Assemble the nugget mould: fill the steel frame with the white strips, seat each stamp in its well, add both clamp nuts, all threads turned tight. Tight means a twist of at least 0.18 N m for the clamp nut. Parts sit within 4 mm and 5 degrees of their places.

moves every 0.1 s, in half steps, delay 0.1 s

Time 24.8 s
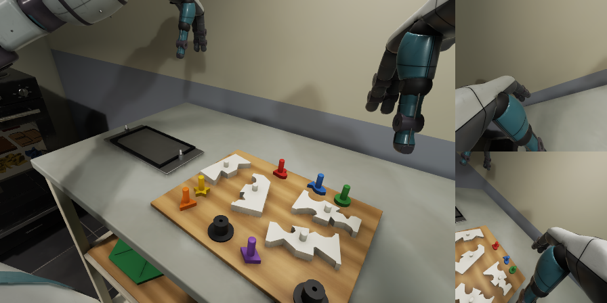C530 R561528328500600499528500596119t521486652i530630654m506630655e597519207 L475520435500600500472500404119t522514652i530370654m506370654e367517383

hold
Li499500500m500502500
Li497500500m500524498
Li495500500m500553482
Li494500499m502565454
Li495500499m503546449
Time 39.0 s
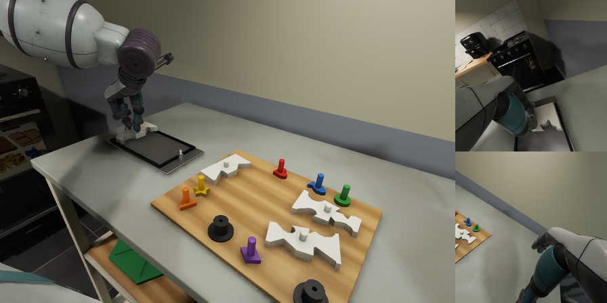C530 R598528272500600500559500580119t521486652i530630654m506630655e584566186 L431573414505599510592499461000t521455653i524427654m509444578e347491373

L500506502493500505500
L504508504491500507500
L503510506491500507500
L502506504
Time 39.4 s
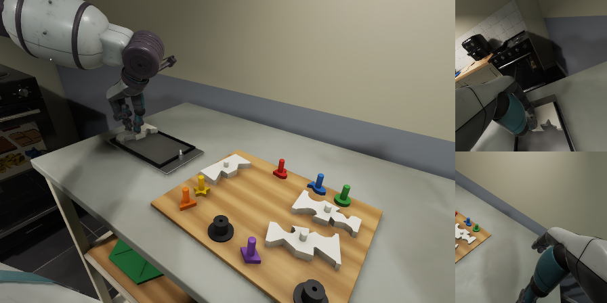C530 R598528272500600500559500580119t521486652i530630654m506630655e584566186 L431574414501600504592500461000t522455653i524427654m509444578e350492374

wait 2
Lt501495499i501505499
Lt500498500i500502500
Lt500501500i500499500
hold
L500502500t500501500
Lt500501500i500499500
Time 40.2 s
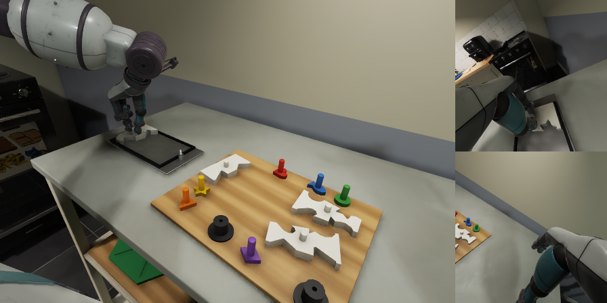C530 R598528272500600500559500581119t521486652i530630654m506630655e584566186 L431574414501600504592501461001t521457653i524426655m509444578e350492374

Lt500503500i499497500
Lt500509500i499492500m500502503
Lt500511500i499494500m500501505
Lt500510500m500501510
L500498500t501507500m500499506
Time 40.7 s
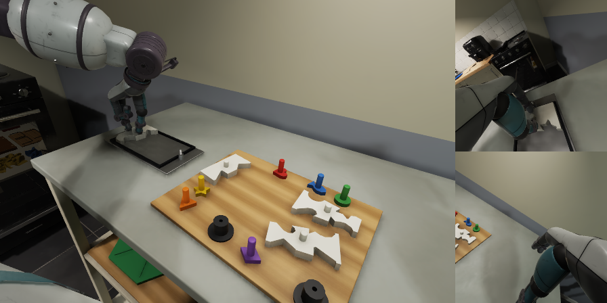C530 R598528272500600500559500580119t521486652i530630654m506630655e584566186 L431574414501600504592501461012t521465653i523419655m509445582e350492374

L500490500t501501500m500500503e502488496
L500476500t500497500m500500503
L504456498500502500500
L513444491500506500500
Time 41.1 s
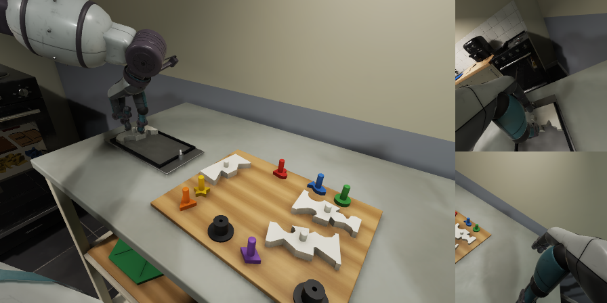C530 R598528272500600500559500581119t521486652i530630654m506630655e584566186 L431571414501600504592501461014t522467653i523419655m509446589e350489373

L543454472500518500500m499500503e521472494
L573476453498530500500e540476500
L590492443498538502500e554480503
L592496441500538500500m500500501e556488506
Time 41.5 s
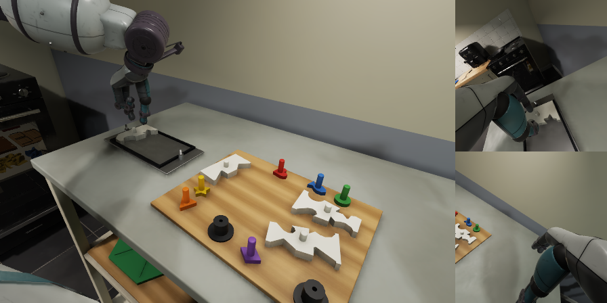C530 R598528272500600500559500580119t521486652i530630654m506630655e584566186 L441563408501600503585500447013t521466653i523419655m508446592e357484373

L591500439500540500500e556486504
L591500439498540500500
L591500439498540500500
L593500439498540500500e560494502
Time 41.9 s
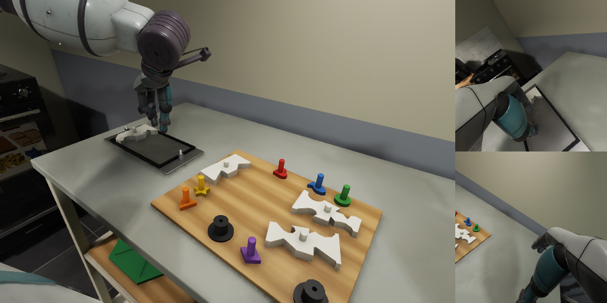C530 R598528272500600500559500580119t521486652i530630654m506630655e584566186 L460563395501600503567501426013t521466653i523419655m508446593e369482374

L592500441498540498500e561490498
L592498441500538498500e562492498
L590500441500538498500e562496498
L591500439498540500500e563498496
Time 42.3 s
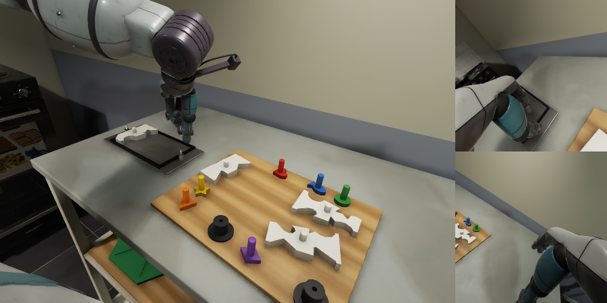C530 R598528272500600500559500580119t521486652i530630654m506630655e584566186 L479563383501600502544501410013t521466653i523419655m508446593e383480373

L590500441498540500500e563498494
L592500441498540500500e563502494
L592500441500540498500e563502492
L590502441500540498500e563504490
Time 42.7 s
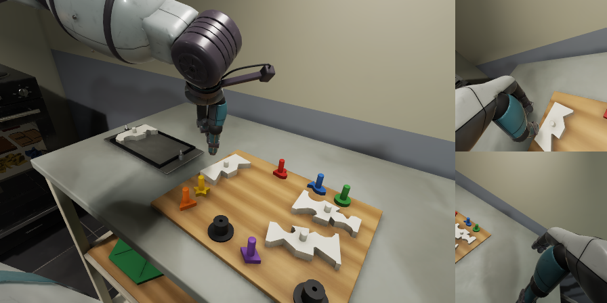C530 R598528272500600500559500580119t521486652i530630654m506630655e584566186 L498563370500600501516501401013t521466653i523419655m508446593e397480372

L592500441498538498500e563504488
L593500439498538500500e560530500
L592500441500540500500e558546506
L592500443500540498500
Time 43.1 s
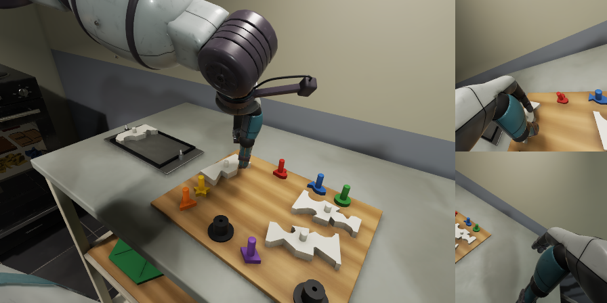C530 R598528272500600500559500580119t521486652i530630654m506630655e584566186 L517563357500600500489500401013t521466653i523419655m508446593e410484371

L590502441498540498500
L591502439498540498500
L590504441500538498500e563558496
L588508445500538498500e562592504
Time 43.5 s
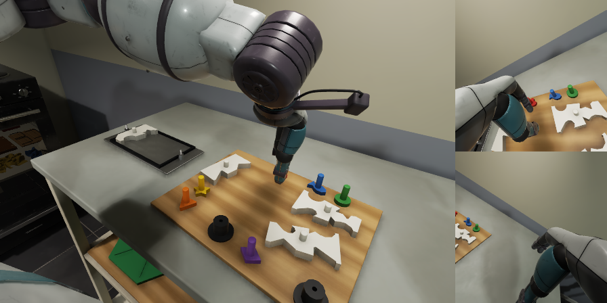C530 R598528272500600500559500580119t521486652i530630654m506630655e584566186 L535563345500600500461500408013t521466653i523419655m508446593e424491369

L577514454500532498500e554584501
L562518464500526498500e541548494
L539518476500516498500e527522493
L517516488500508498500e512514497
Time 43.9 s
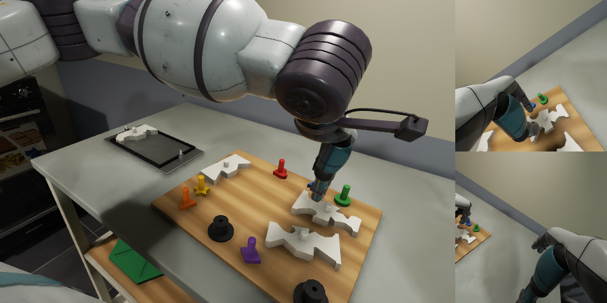C530 R598528272500600500559500581119t521486652i530630654m506630655e584566186 L550566336499600501442500418013t521466653i523419655m508446593e433503368

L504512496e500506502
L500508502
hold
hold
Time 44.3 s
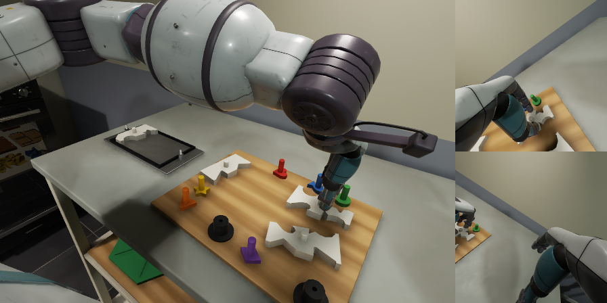C530 R598528272500600500559500580119t521486652i530630654m506630655e584566186 L551568335500600501441501419013t521466653i523419655m508446593e434504368

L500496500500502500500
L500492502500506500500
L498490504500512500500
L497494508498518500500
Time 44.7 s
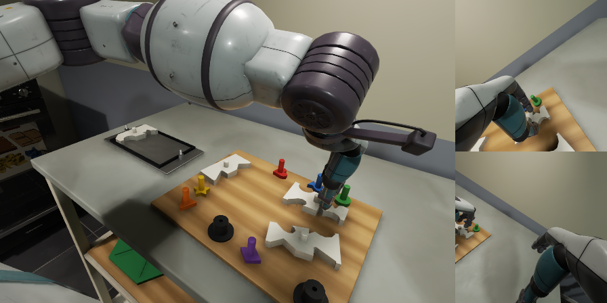C530 R598528272500600500559500580119t521486652i530630654m506630655e584566185 L551567335500600501439501421013t521466653i523419655m508446593e432504368

L495496510498526500500
L495498512500532500500
L495498512500534500500
L497500512500532500500e466508517
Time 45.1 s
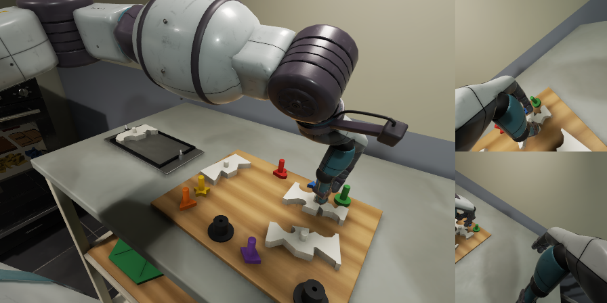C530 R598528272500600500559500581119t521486652i530630654m506630655e584566186 L550566337500600501424500434013t521466653i523419655m508446593e426506372

L497502510498528500500
L497502508498524500500
L497502506498516498500
L498504504500508498500
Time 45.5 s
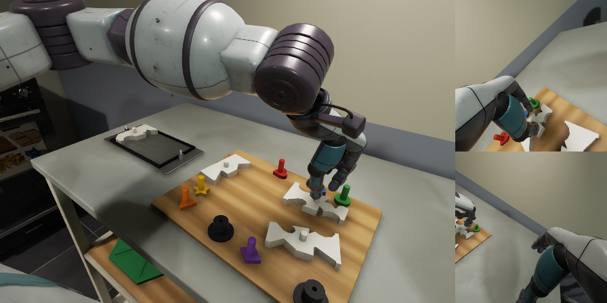C530 R598528272500600500559500581119t521486652i530630654m506630655e584566186 L550566339500600500413500450013t521466653i523419655m508446593e421508374

L498504500500504500500
hold
L502500500
hold
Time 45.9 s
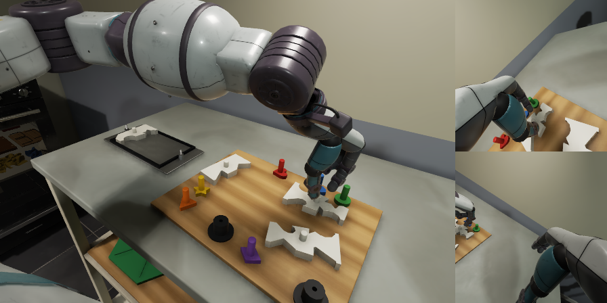C530 R598528272500600500559500580119t521486652i530630654m506630655e584566186 L550567339500600500412500453013t521466653i523419655m508446593e421509374

L500500502
L497500506
L497500512
L497504514
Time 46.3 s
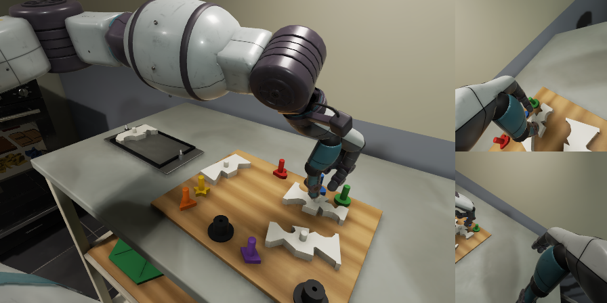C530 R598528272500600500559500581119t521486652i530630654m506630655e584566186 L550567340500600500412500452013t521466653i523419655m508446593e420509375

L497508512
hold
L498502502
hold
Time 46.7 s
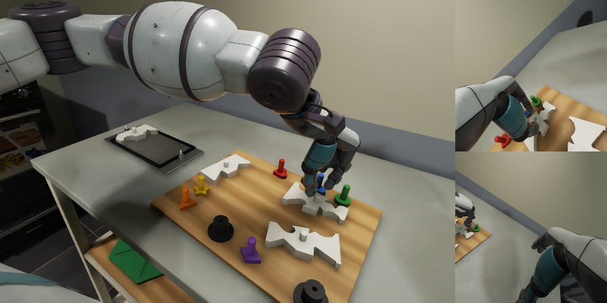C530 R598528272500600500559500581119t521486652i530630654m506630655e584566186 L549568342500600500412500453013t521466653i523419655m508446593e419510375

hold
L500504500
L500510500
L500514500
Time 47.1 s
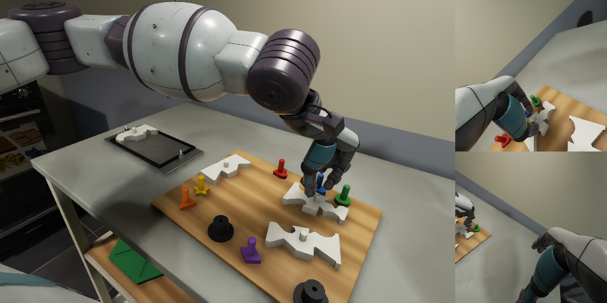C530 R598528272500600500559500580119t521486652i530630654m506630655e584566186 L549569342500600500412500452013t521466653i523419655m508446593e419510375

L500516500
L500518500
L500518500e502506500
L500512500
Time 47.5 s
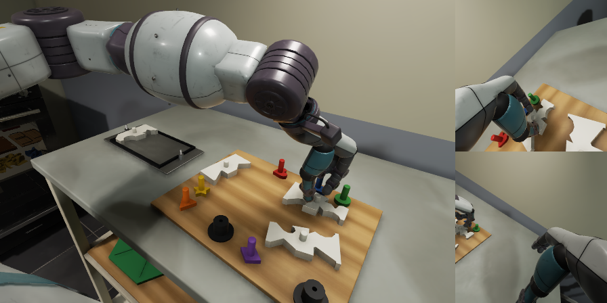C530 R598528272500600500559500580119t521486652i530630654m506630655e584566186 L549572342500600500412500452013t521466653i523419655m508446593e419512376

L500508500
hold
hold
hold
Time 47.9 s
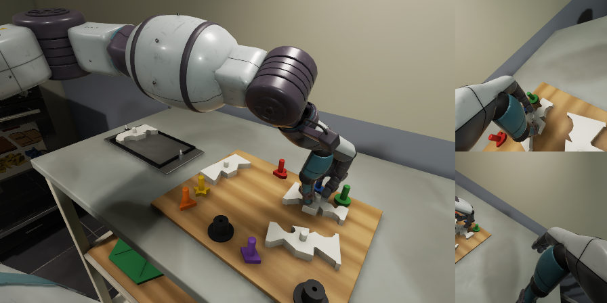C530 R598528272500600500559500581119t521486652i530630654m506630655e584566186 L549573342500600500412500452013t521466653i523419655m508446593e419513376

Lt500497500i500502500
Lt500496500i500504500
Lt500496500
Lt500496500i501505500
Lt500497500i501504500
Lt500497500i501504500
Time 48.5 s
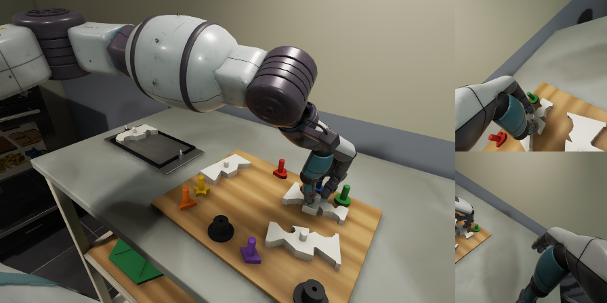C530 R598528272500600500559500580119t521486652i530630654m506630655e584566186 L549573342500600500412500452005t522461653i524423655m508446593e419513376

Lt499497500i500505500
Lt500497500
Lt500496500i500505500
Lt500499500i500502500
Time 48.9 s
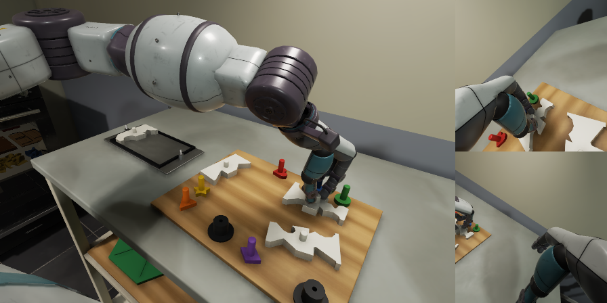C530 R598528272500600500559500580119t521486652i530630654m506630655e584566186 L549573342500600500412500452001t521458653i524427655m508446593e419513376

Lt500496499i501505498m500500498
Lt501493498i502508497m500501496
Li501508497
Lt501492498i501508498m500500496
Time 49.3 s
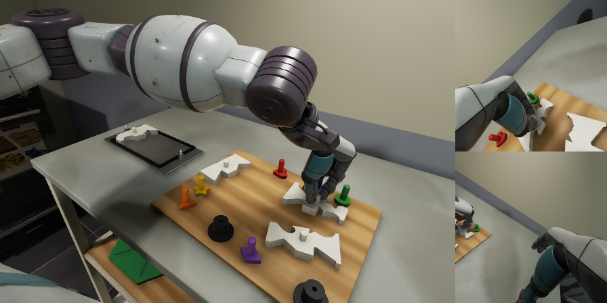C530 R598528272500600500559500581119t521486652i530630654m506630655e584566186 L549573342500600500412500452000t522457653i525429655m508446589e419513376

Lm500500496
Lm500500496
Lm500500496
L498496500
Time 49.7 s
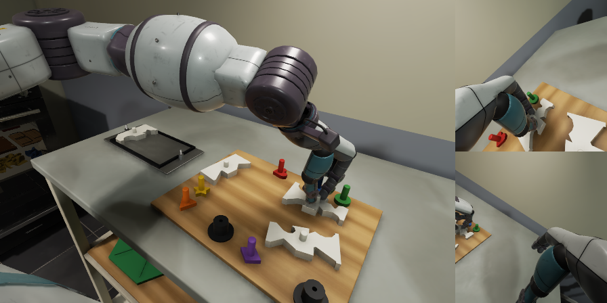C530 R598528272500600500559500580119t521486652i530630654m506630655e584566186 L549573342500600500412500452000t521457653i524429655m508446584e419513376

L498486500m500500496
L489474507500494500500
L472462517500488500500m500499497e476472504
L449460531498480500500e453466509
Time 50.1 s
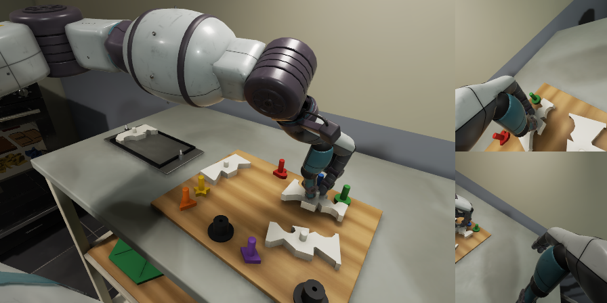C530 R598528272500600500559500580119t521486652i530630654m506630655e584566186 L546569343500600500414500449000t521457653i524429655m508446580e417510376

L429464543500470500500e440470512
L414474554500464500500e430476513
L408484557500462502500e426478513
L406494559500460502500e429484511
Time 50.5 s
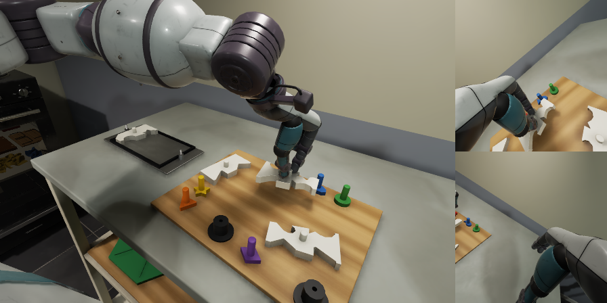C530 R598528272500600500559500581119t521486652i530630654m506630655e584566186 L530563353501600500428500430000t521457653i524429655m508445580e403504379

L406498557500460502500e429488509
L406498557500460502500e429488507
L406500557500460502500e429490505
L406500559500460502500e434490501
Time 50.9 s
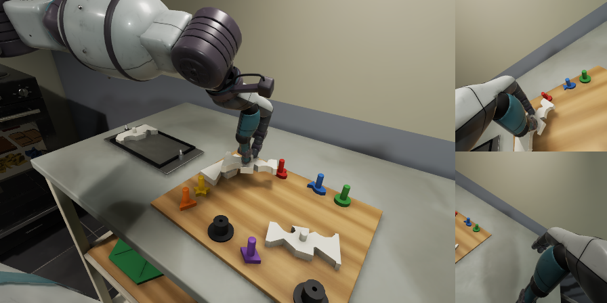C530 R598528272500600500559500581119t521486652i530630654m506630655e584566186 L511562365501600500450500413000t521457653i524429655m508445580e387502381

L406502559500460502500e430492501
L408498559500460502500e432494499
L406500557500460502500e434496497
L406504557500460504500e438498496
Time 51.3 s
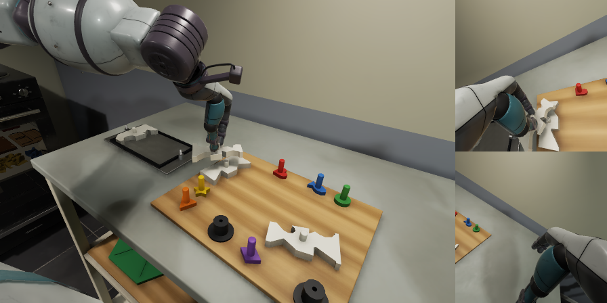C530 R598528272500600500559500581119t521486652i530630654m506630655e584566186 L491563377502600499477500403000t521457653i524429655m508445580e372502381

L406500559500460502500e434498493
L406502559500460502500e439500492
L406500559500460502500e435504491
L406500557500460502500e439504490
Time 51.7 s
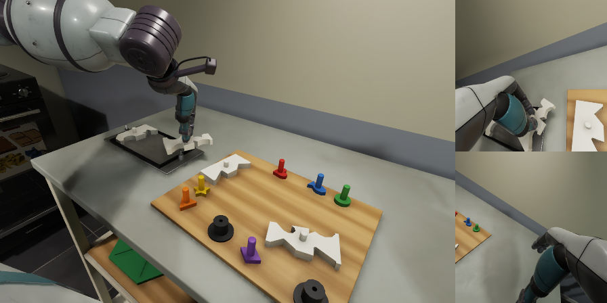C530 R598528272500600500559500581119t521486652i530630654m506630655e584566186 L470563390502600499508499400000t521457653i524429655m508445580e358502379

L406504557500460502500e441504488
L406504559502460502500e443500486
L408508557500462504500
L416510552500466502500
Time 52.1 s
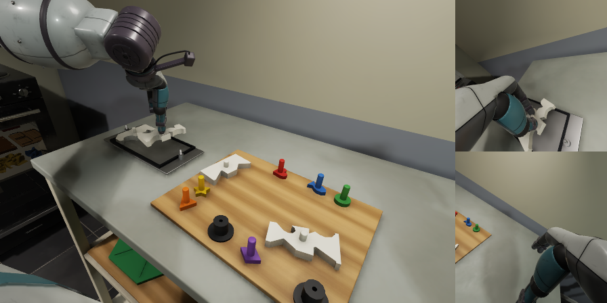C530 R598528272500600500559500581119t521486652i530630654m506630655e584566186 L453564400502600499532499405000t521457653i524429655m508445580e346504376

L429518543500470502500
L449522531502478502500e477508494
L472524517500488502500
L489516507
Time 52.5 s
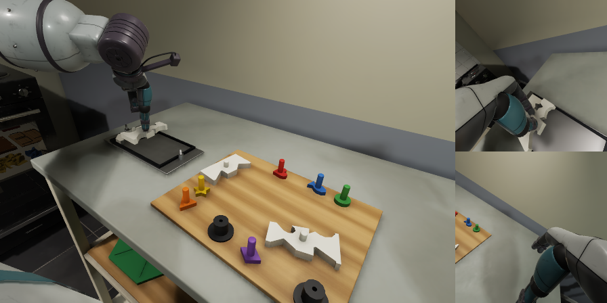C530 R598528272500600500559500581119t521486652i530630654m506630655e584566186 L442568407502600500547499411000t521457653i524429655m508445580e339506375

L498508502500498502500
hold
L502500500
hold
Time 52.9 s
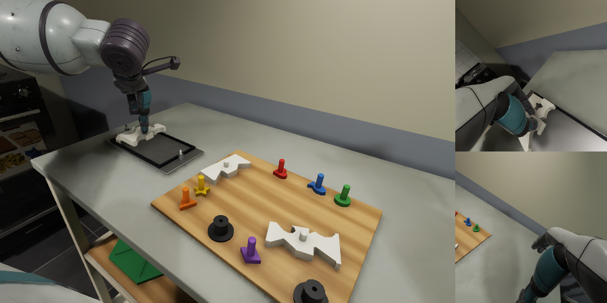C530 R598528272500600500559500580119t521486652i530630654m506630655e584566186 L441569407501600499547499412000t521457653i524429655m508445580e340507375

hold
L500502500502498502500e508484499
L500502500502496504500e514476499
L502502500502494504500e514472499
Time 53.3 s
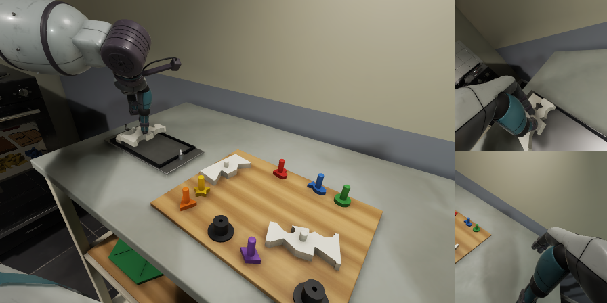C530 R598528272500600500559500581119t521486652i530630654m506630655e584566186 L441569407499600500548500413000t521457653i524429655m508445580e341505375

hold
L500502498500498502500
hold
hold
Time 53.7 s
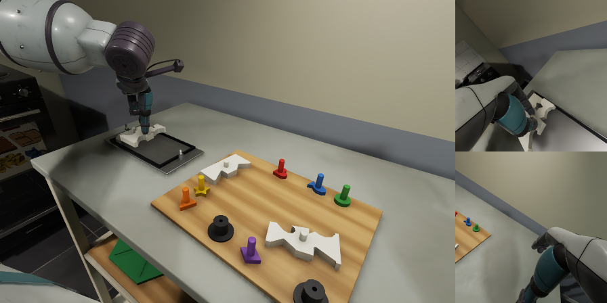C530 R598528272500600500559500580119t521486652i530630654m506630655e584566186 L442569407498600500550501414000t521457653i524429655m508445580e343502375

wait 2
L498500502
hold
L500502500
hold
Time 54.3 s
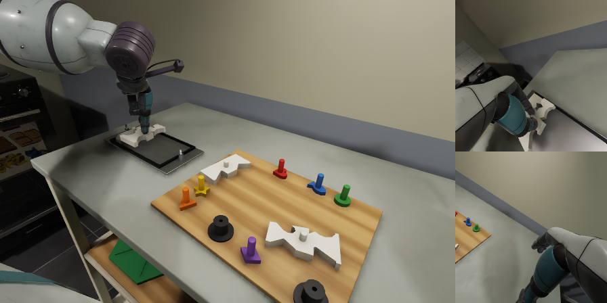C530 R598528272500600500559500581119t521486652i530630654m506630655e584566186 L441569407498600500550501414000t521457653i524429655m508445580e343502375

L500504498
L498506500504500498500
L498510498509500495500
L498512498509500493500
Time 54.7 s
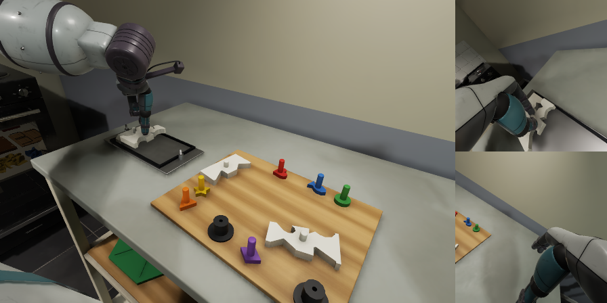C530 R598528272500600500559500581119t521486652i530630654m506630655e584566186 L441571407499600503550503414000t521457653i524429655m508445580e342503375

L498512496507500495500
L496508496504500496500
L496504496e494498497
L496502498496500502500e502492498
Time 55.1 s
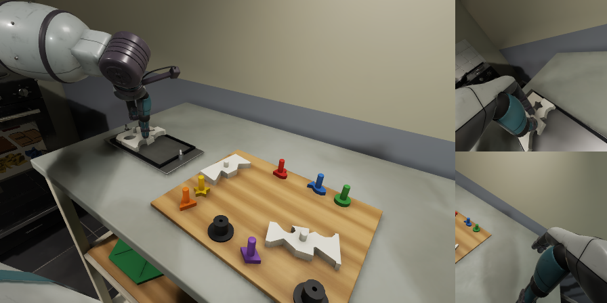C530 R598528272500600500559500581119t521486652i530630654m506630655e584566186 L441573407502600507550505414000t521457653i524429655m508445580e340505375

L500504502491500505500
L501508506491500507500
L503510506491500507500
L502506504
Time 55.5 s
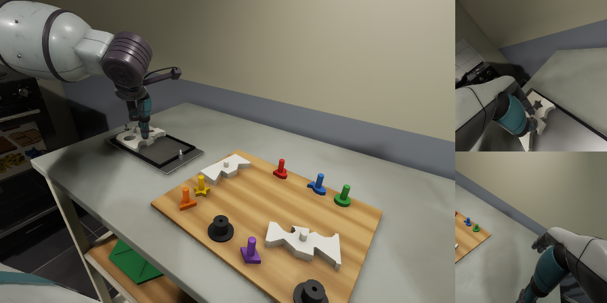C530 R598528272500600500559500580119t521486652i530630654m506630655e584566186 L441574407498600501550502414000t521457653i524429655m508445580e343504375

hold
hold
hold
Lt502494498i501506498m500499499
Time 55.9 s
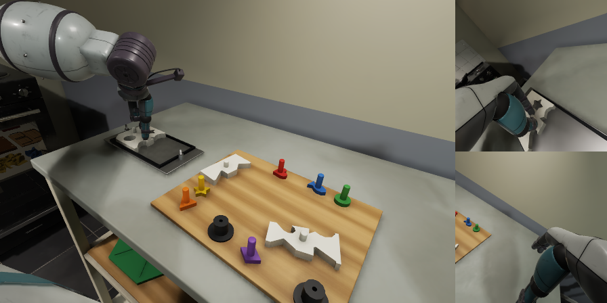C530 R598528272500600500559500581119t521486652i530630654m506630655e584566186 L441574407498600500550501414000t521457653i524429655m508444579e343504376

Lt500498499i500502499m500500499
Lt500501500i500499500m500501500
Lm500501501
Lt500501500i500499500
Lt500501500i500499500
Lt500503500i499496500
Lt500507500i499491500m500500503
Lt500510500i498488500m500503505
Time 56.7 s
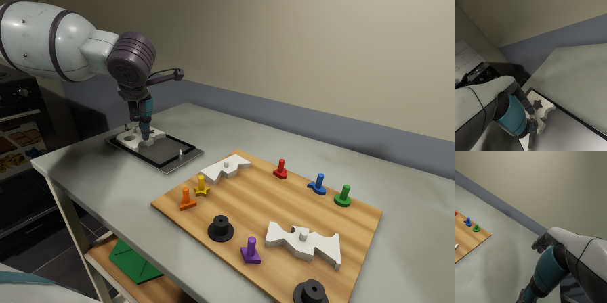C530 R598528272500600500559500580119t521486652i530630654m506630655e584566186 L441574407498600500550501414005t521461653i524424655m508445581e343504376

Lt501510500i499490499m500500508
Li499494499m500500505
Li500501500m500500503
Lt500501500i500503501m500500503
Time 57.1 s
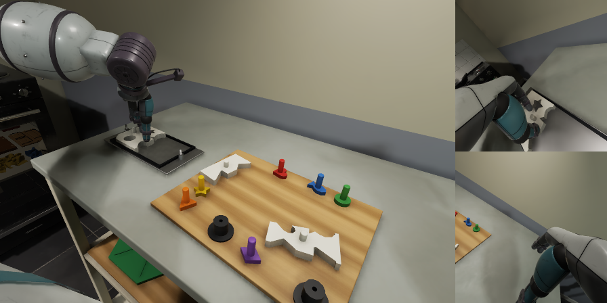C530 R598528272500600500559500580119t521486652i530630654m506630655e584566186 L441574407498600500550501414019t522470653i523415654m509447588e343504376

hold
Lt499498500i500503500m500500503
Lt499496501m500500503
Lt500495500i501503499m500499502
Lt500499500m500499502
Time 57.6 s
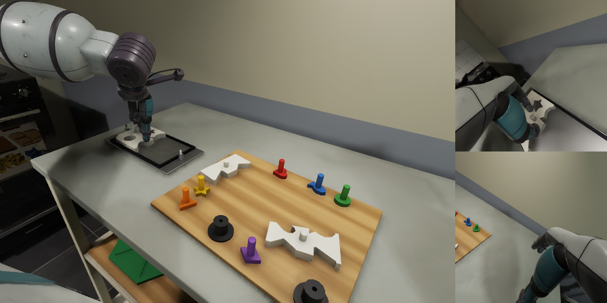C530 R598528272500600500559500580119t521486652i530630654m506630655e584566186 L441574407498600500550501414015t521468654i523418655m509447592e343504376

Lt501496499i501505499m500499499
L500492502t501493498i501507499m500500496
L500478500
L502456498t500501501i499495501m500500502
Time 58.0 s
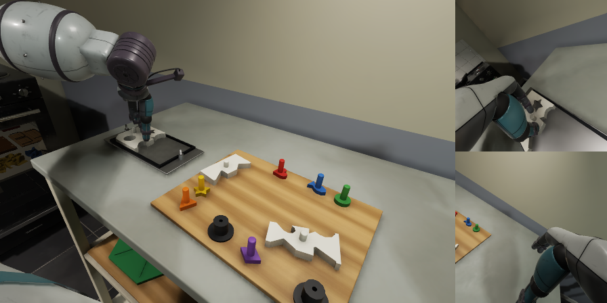C530 R598528272500600500559500581119t521486652i530630654m506630655e584566186 L441573408498600500550501414007t522463652i524425654m509446590e343503375

L509444493500502500500m500500503e505472494
L533454469500510500500t499503501e522468498
L560476444500520500500m500500501e540478506
L576494427500528500500e549490511
